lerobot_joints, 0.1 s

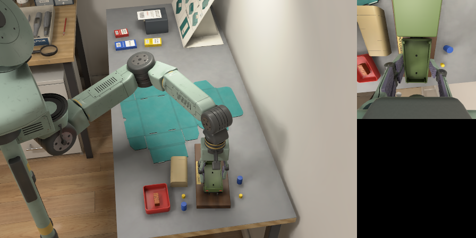R joints -17 100 84 101 78 94 34, 643 -283 73, -1 0 -100, 88 -47 0, 57. Torso joints 600. Base. Camera 145 -1025 1183, 33 64 -69, 88 -47 -2
{"j1.pos": -17.2, "j2.pos": 100.2, "j3.pos": 83.8, "j4.pos": 100.6, "j5.pos": 78.4, "j6.pos": 94.0, "j7.pos": 33.7, "grip.pos": 48, "t1.pos": 600.5, "forward.pos": 0.0, "left.pos": 0.0, "turn_left.pos": 0.0}

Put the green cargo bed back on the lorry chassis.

{"j1.pos": -17.3, "j2.pos": 100.1, "j3.pos": 84.0, "j4.pos": 100.7, "j5.pos": 78.6, "j6.pos": 93.8, "j7.pos": 33.6, "grip.pos": 44, "t1.pos": 600.5, "forward.pos": -0.1, "left.pos": 0.0, "turn_left.pos": 0.0}
